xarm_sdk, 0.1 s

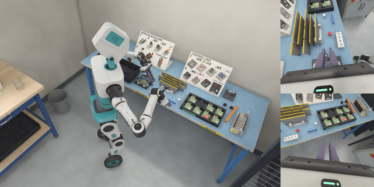R 462 -298 205, 56 10 -82, 18 -98 0, 15. L 484 109 94, 35 -45 -82, -79 -62 1, 17. Base. Camera -142 -1222 1505, 24 63 -74, 95 -32 4
right.set_servo_cartesian([462.3, -297.8, 204.8, 179.8, -34.7, 10.2])
right.set_gripper_position(98)
left.set_servo_cartesian([483.8, 108.7, 94.2, 179.4, -34.8, -51.7])
left.set_gripper_position(111)
base.move(0.0, 0.0, 0.0)

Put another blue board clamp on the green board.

right.set_servo_cartesian([462.3, -297.9, 204.7, 179.9, -34.7, 10.2])
left.set_servo_cartesian([507.6, 56.5, 95.7, 179.6, -34.9, -51.6])
left.set_gripper_position(224)
base.move(0.2, 0.1, 0.0)
